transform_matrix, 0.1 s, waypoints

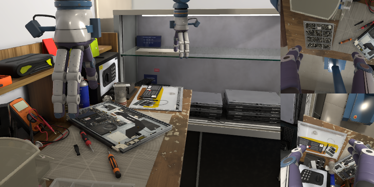R 445 -453 984, -1 -6 -100, -22 97 -5, 112, tips 0 -65 146, 12 64 147, -12 64 147. L 659 225 1010, 0 0 -100, 0 -100 0, 126, tips 0 75 145, 12 -74 147, -12 -74 147. Camera 508 638 1153, 10 -94 -32, -99 -10 -1
right matrix: -0.975 -0.222 -0.012 0.445 -0.221 0.974 -0.058 -0.453 0.025 -0.054 -0.998 0.984; gripper: 0.112; thumb: 0.000 -0.065 0.146; index: 0.012 0.064 0.147; middle: -0.012 0.064 0.147
left matrix: 1.000 0.000 -0.004 0.659 0.000 -1.000 0.000 0.225 -0.004 0.000 -1.000 1.010; gripper: 0.126; thumb: 0.000 0.075 0.145; index: 0.012 -0.074 0.147; middle: -0.012 -0.074 0.147

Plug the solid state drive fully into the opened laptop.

right matrix: -0.713 -0.697 0.077 0.468 -0.698 0.696 -0.169 -0.475 0.065 -0.174 -0.983 0.962; gripper: 0.092; thumb: 0.000 -0.057 0.146; index: 0.012 0.050 0.147; middle: -0.012 0.050 0.147
left matrix: 1.000 0.000 -0.002 0.659 0.000 -1.000 0.000 0.225 -0.002 0.000 -1.000 1.010
